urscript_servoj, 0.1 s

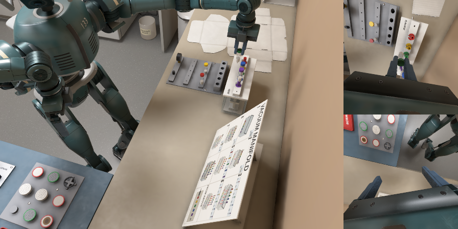R joints -22 131 46 131 -51 78 -167, 300 -208 308, 0 -1 -100, -74 68 -1, 110. L joints 82 53 -61 62 75 -109 -64, 537 454 238, -1 0 -100, 94 35 -1, 17. Torso joints 359. Base. Camera 908 -399 992, -41 46 -79, 78 62 -4
servoj([-0.3754, 2.2777, 0.7967, 2.2903, -0.8898, 1.3667, -2.9125]) # right
rq_move(0) # right
servoj([1.4379, 0.9204, -1.0573, 1.0879, 1.3034, -1.8952, -1.1121]) # left
rq_move(216) # left
set_torso([0.359])
set_base([0.000, 0.000, 0.0000])

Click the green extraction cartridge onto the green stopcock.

servoj([-0.3753, 2.2785, 0.7976, 2.2903, -0.8885, 1.3666, -2.9119]) # right
servoj([1.4895, 0.8184, -1.0727, 0.9342, 1.2520, -1.8853, -1.1647]) # left
rq_move(255) # left
set_base([0.000, 0.000, -0.0001])
